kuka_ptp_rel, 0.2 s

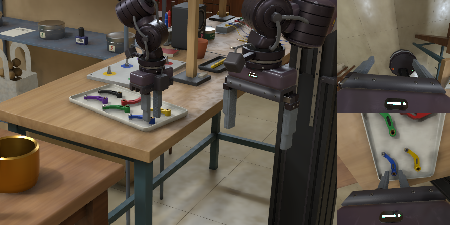R joints 30 52 -83 95 -45 -36 25, 296 -231 29, 0 0 -100, -100 -1 0, 26. L joints 8 -7 14 92 -47 -102 33, 472 217 182, 0 0 -100, 0 -100 0, 110. Torso joints 945. Base. Camera 1220 732 578, -66 -65 -38, -70 71 2

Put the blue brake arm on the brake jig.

R: PTP_REL {A1 -0.38, A2 -0.59, A3 -0.36, A4 -1.27, A5 1.19, A6 0.25, A7 -0.93}
